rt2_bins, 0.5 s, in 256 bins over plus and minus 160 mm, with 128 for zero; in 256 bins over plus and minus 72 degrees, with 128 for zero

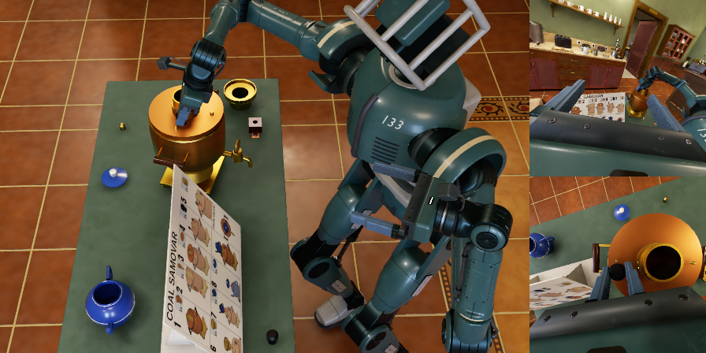R 427 -346 304, 30 -20 -93, -53 -85 1, 26. L 325 235 557, 57 -82 -7, -82 -57 3, 110. Base. Camera 858 767 1462, -33 -55 -76, -86 52 0

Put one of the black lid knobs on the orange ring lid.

0 140 122 117 128 128 128 255 128 128 128 128 128 128 0 128 128 128
